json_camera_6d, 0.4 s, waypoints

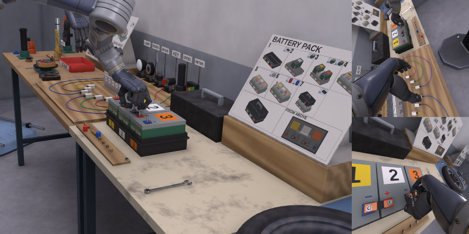R -134 -21 1353, -6 94 32, 98 12 -18, 7, tips 18 32 106, 18 63 108, 7 45 63, -10 43 56, -22 42 51. L -409 -288 1642, -24 84 48, -68 -50 54, 85, tips 15 3 124, 21 -97 125, 4 -97 125, -12 -98 122, -27 -94 107. Base. Camera 534, 6 -94 -32
{"right": {"position": [-0.134, -0.021, 1.353], "rotation": [0.214, -0.305, 0.928, 0.975, 0.123, -0.185], "gripper": 0.007, "thumb": [0.018, 0.032, 0.106], "index": [0.018, 0.063, 0.108], "middle": [0.007, 0.045, 0.063], "ring": [-0.010, 0.043, 0.056], "little": [-0.022, 0.042, 0.051]}, "left": {"position": [-0.409, -0.288, 1.642], "rotation": [-0.695, 0.197, -0.692, -0.678, -0.499, 0.539], "gripper": 0.085, "thumb": [0.015, 0.003, 0.124], "index": [0.021, -0.097, 0.125], "middle": [0.004, -0.097, 0.125], "ring": [-0.012, -0.098, 0.122], "little": [-0.027, -0.094, 0.107]}, "base": [0.000, 0.000, 0.000]}

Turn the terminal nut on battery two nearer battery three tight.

{"right": {"position": [-0.132, -0.023, 1.353], "rotation": [-0.579, -0.300, 0.759, 0.813, -0.143, 0.564], "gripper": 0.007, "thumb": [0.018, 0.031, 0.106], "index": [0.017, 0.063, 0.108], "middle": [0.007, 0.044, 0.073], "ring": [-0.010, 0.041, 0.063], "little": [-0.021, 0.040, 0.057]}, "left": {"position": [-0.409, -0.288, 1.642], "rotation": [-0.695, 0.197, -0.691, -0.678, -0.499, 0.539], "gripper": 0.085, "thumb": [0.015, 0.003, 0.124], "index": [0.021, -0.097, 0.125], "middle": [0.004, -0.097, 0.125], "ring": [-0.012, -0.098, 0.122], "little": [-0.028, -0.097, 0.106]}, "base": [0.000, 0.000, 0.000]}
